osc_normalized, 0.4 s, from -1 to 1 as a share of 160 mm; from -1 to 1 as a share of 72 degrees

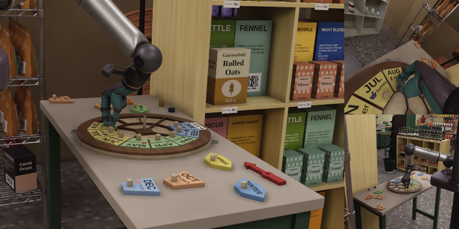R 438 80 38, -9 4 -100, -25 97 6, 4, tips 15 35 124, 24 54 126, 6 55 125, -10 43 56, -22 42 51. Base. Camera 0 -1224 437, 42 87 -26, 90 -42 5

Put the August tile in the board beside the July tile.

[-0.003, 0.002, 0.001, 0.000, 0.000, 0.000, 0.87, -0.006, -0.089, 0.022, 0.009, 0.064, 0.018, 0.000, 0.043, 0.018, 0.000, 0.000, 0.000, 0.000, 0.000, 0.000, 0.000, 0.000, 0.000]
